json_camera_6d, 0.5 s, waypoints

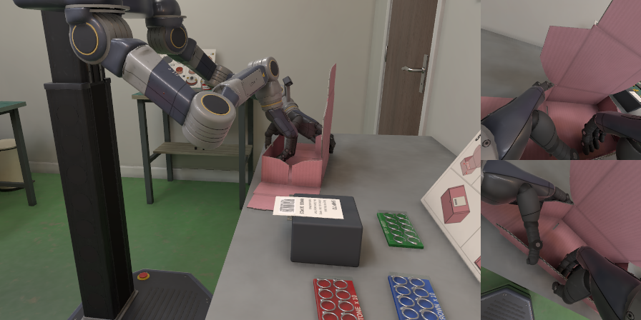R 97 -17 1070, -34 87 37, 92 39 -7, 17, tips 15 31 123, 21 63 125, 4 63 124, -12 62 121, -28 66 109. L 186 -50 1106, -27 73 -63, -96 -20 18, 96, tips 24 38 105, 22 -129 107, 4 -130 108, -13 -131 104, -31 -124 85. Base. Camera 1158, -1 -95 -32
{"right": {"position": [0.097, -0.017, 1.070], "rotation": [0.202, -0.312, 0.928, 0.918, 0.390, -0.069], "gripper": 0.017, "thumb": [0.015, 0.031, 0.123], "index": [0.021, 0.063, 0.125], "middle": [0.004, 0.063, 0.124], "ring": [-0.012, 0.062, 0.121], "little": [-0.028, 0.066, 0.109]}, "left": {"position": [0.186, -0.050, 1.106], "rotation": [-0.010, -0.654, -0.756, -0.964, -0.196, 0.182], "gripper": 0.096, "thumb": [0.024, 0.038, 0.105], "index": [0.022, -0.129, 0.107], "middle": [0.004, -0.130, 0.108], "ring": [-0.013, -0.131, 0.104], "little": [-0.031, -0.124, 0.085]}, "base": [0.000, 0.000, 0.000]}

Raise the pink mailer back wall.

{"right": {"position": [0.094, -0.073, 1.039], "rotation": [0.231, -0.309, 0.922, 0.957, 0.242, -0.159], "gripper": 0.034, "thumb": [0.015, 0.022, 0.124], "index": [0.021, 0.071, 0.125], "middle": [0.004, 0.071, 0.125], "ring": [-0.013, 0.072, 0.121], "little": [-0.028, 0.074, 0.109]}, "left": {"position": [0.184, -0.036, 1.107], "rotation": [-0.041, -0.656, -0.754, -0.967, -0.162, 0.194], "gripper": 0.096, "thumb": [0.004, 0.033, 0.108], "index": [0.020, -0.127, 0.109], "middle": [0.004, -0.129, 0.108], "ring": [-0.012, -0.130, 0.105], "little": [-0.031, -0.126, 0.083]}, "base": [0.000, 0.000, 0.000]}
